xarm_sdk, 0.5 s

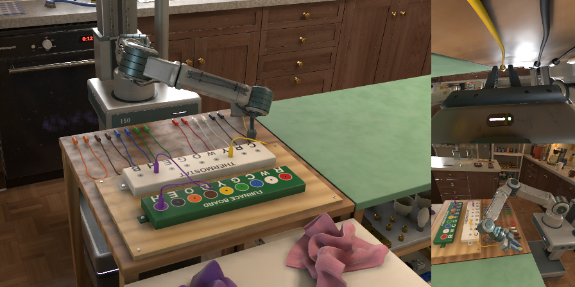R 420 252 15, -79 22 -57, -27 -96 0, 22. Base. Camera 1795 -504 770, -79 38 -49, 41 91 5
arm.set_servo_cartesian([420.2, 251.7, 15.1, 179.6, 55.3, -15.9])
arm.set_gripper_position(170)
base.move(0.0, 0.0, 0.0)

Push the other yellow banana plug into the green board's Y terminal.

arm.set_servo_cartesian([420.8, 251.0, 32.6, 179.8, 54.9, -16.1])
arm.set_gripper_position(1)
